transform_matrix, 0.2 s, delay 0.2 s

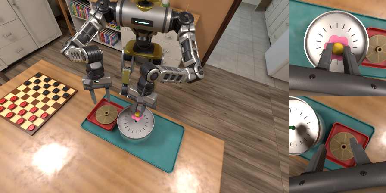R 523 -108 205, 35 14 -93, 36 -93 -1, 50. L 543 66 185, 34 -11 -93, -31 -95 0, 23. Base. Camera 834 99 724, -58 -3 -81, -16 98 8
right matrix: 0.869 0.355 0.345 0.523 0.328 -0.935 0.137 -0.108 0.372 -0.006 -0.928 0.205; gripper: 0.050
left matrix: 0.887 -0.311 0.341 0.543 -0.290 -0.950 -0.112 0.066 0.359 0.000 -0.934 0.185; gripper: 0.023
base: 0.000 0.000 0.000

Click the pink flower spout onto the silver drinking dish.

right matrix: 0.868 0.355 0.346 0.523 0.328 -0.935 0.137 -0.108 0.372 -0.006 -0.928 0.205
left matrix: 0.887 -0.310 0.342 0.542 -0.288 -0.951 -0.114 0.062 0.361 0.002 -0.933 0.176; gripper: 0.000
